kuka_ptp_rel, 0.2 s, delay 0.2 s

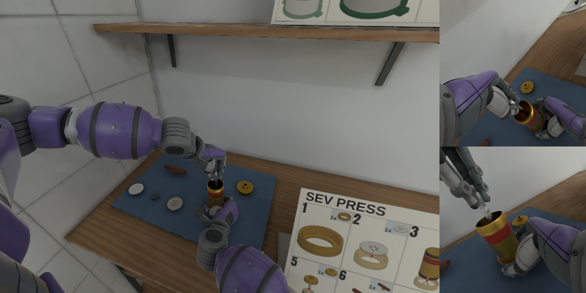R joints 50 -11 -89 65 -28 -60 154, 439 272 27, 39 73 -56, 88 -47 0, 39, tips 15 10 124, 15 85 125, 7 45 62, -10 43 55. L joints 103 77 -106 121 52 -46 49, 443 277 159, 2 -1 -100, -98 19 -2, 0, tips 14 -36 124, 25 -54 126, 6 -49 125, -10 -43 55. Torso joints 514. Base. Camera 107 47 575, 68 43 -59, 54 -84 0

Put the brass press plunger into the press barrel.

R: GRIP(24.4)
L: GRIP(5.9)
L: SET_thumb({thumb_x -0.2, thumb_y 2.3, thumb_z 0.8})
L: SET_index({index_x 0.1, index_y -1.4, index_z 0.2})
L: SET_middle({middle_x 0.0, middle_y -2.1, middle_z 0.5})
